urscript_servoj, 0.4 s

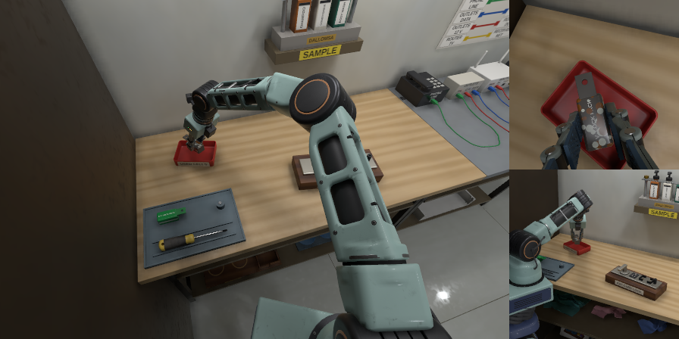R joints -14 73 51 65 -56 40 3, 585 500 87, 20 39 -90, 89 -46 0, 31. Torso joints 405. Base. Head 12 51. Camera -6 151 735, 61 13 -78, 21 -98 0
servoj([-0.2403, 1.2673, 0.8907, 1.1313, -0.9755, 0.6937, 0.0508])
rq_move(198)
set_torso([0.405])
set_base([0.000, 0.000, 0.0000])
set_head([0.2104, 0.8910])

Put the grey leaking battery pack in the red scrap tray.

servoj([-0.2516, 1.3062, 0.8556, 1.1310, -0.9902, 0.6429, 0.0610])
rq_move(255)
set_head([0.2081, 0.8899])
